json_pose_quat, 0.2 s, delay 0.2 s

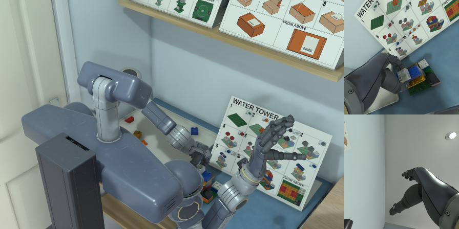R 294 -415 530, 53 -74 42, -13 41 90, 96, tips 15 -12 123, 21 106 124, 4 106 125, -13 107 122, -28 104 102. L 429 -26 108, 0 0 -100, -100 -3 0, 38, tips 15 -20 124, 24 -73 125, 7 -73 125, -10 -42 61, -22 -40 56. Base. Camera -584 -744 1229, 62 53 -58, 65 -76 1
{"right": {"position": [0.294, -0.415, 0.530], "rotation": [0.816, 0.503, 0.198, 0.204], "gripper": 0.096, "thumb": [0.015, -0.012, 0.123], "index": [0.021, 0.106, 0.124], "middle": [0.004, 0.106, 0.125], "ring": [-0.013, 0.107, 0.122], "little": [-0.028, 0.104, 0.102]}, "left": {"position": [0.429, -0.026, 0.108], "rotation": [0.002, 0.719, -0.695, -0.001], "gripper": 0.038, "thumb": [0.015, -0.020, 0.124], "index": [0.024, -0.073, 0.125], "middle": [0.007, -0.073, 0.125], "ring": [-0.010, -0.042, 0.061], "little": [-0.022, -0.040, 0.056]}, "base": [0.000, 0.000, 0.000]}

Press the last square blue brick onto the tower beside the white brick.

{"left": {"position": [0.430, -0.026, 0.109], "gripper": 0.037, "thumb": [0.015, -0.021, 0.124], "ring": [-0.010, -0.042, 0.065], "little": [-0.021, -0.040, 0.059]}}
